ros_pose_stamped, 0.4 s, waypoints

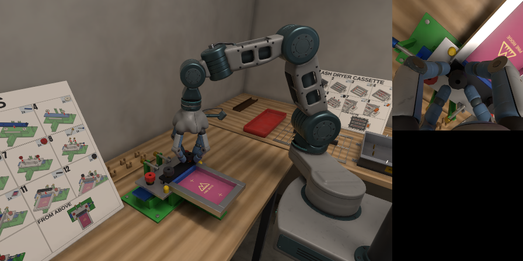R 473 125 128, -1 0 -100, 7 100 0, 41, tips 0 -30 157, 30 0 157, 0 30 157, -30 0 157. Base. Camera 78 683 551, 50 -75 -44, -82 -57 5
pose: {position: {x: 0.4725, y: 0.1250, z: 0.1278}, orientation: {x: -0.033, y: -0.999, z: 0.000, w: 0.004}}
gripper: {position: 0.0409}
thumb: {thumb_x: 0.0000, thumb_y: -0.0301, thumb_z: 0.1571}
index: {index_x: 0.0300, index_y: 0.0000, index_z: 0.1571}
middle: {middle_x: 0.0000, middle_y: 0.0298, middle_z: 0.1570}
ring: {ring_x: -0.0299, ring_y: 0.0000, ring_z: 0.1571}
base: {forward: 0.0000, left: 0.0000, turn_left: 0.000}

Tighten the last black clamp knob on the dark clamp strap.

pose: {position: {x: 0.4723, y: 0.1257, z: 0.1276}, orientation: {x: 0.401, y: -0.916, z: 0.001, w: 0.004}}
gripper: {position: 0.0417}
thumb: {thumb_x: 0.0000, thumb_y: -0.0305, thumb_z: 0.1571}
index: {index_x: 0.0297, index_y: 0.0000, index_z: 0.1571}
middle: {middle_x: 0.0000, middle_y: 0.0297, middle_z: 0.1570}
ring: {ring_x: -0.0300, ring_y: 0.0000, ring_z: 0.1571}
